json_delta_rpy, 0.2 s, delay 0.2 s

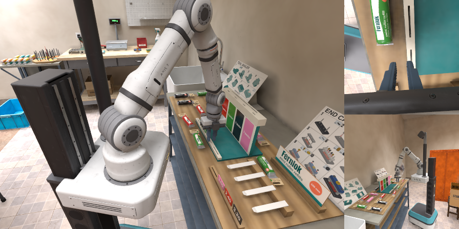R 348 341 912, 2 -2 -100, 94 35 1, 18. Base. Camera 289 -429 1491, -15 85 -51, 98 18 -1

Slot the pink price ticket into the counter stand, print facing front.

{"arm": {"position": {"x": 9.1, "y": -39.1, "z": 0.8}, "rotation": {"roll": 2.5, "pitch": 0.4, "yaw": -0.1}}}
